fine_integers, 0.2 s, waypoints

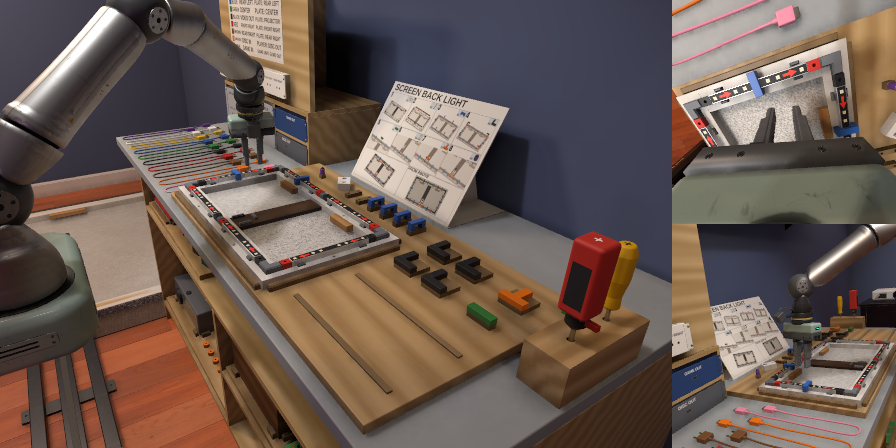R 589 313 99, 2 10 -99, 98 -22 0, 24. Camera 133 -839 502, 47 76 -44, 85 -53 0
58946,31315,9872,-23980,-19213,-1290,2372

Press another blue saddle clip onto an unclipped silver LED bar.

62395,26182,10512,-26170,-16353,-1273,2771
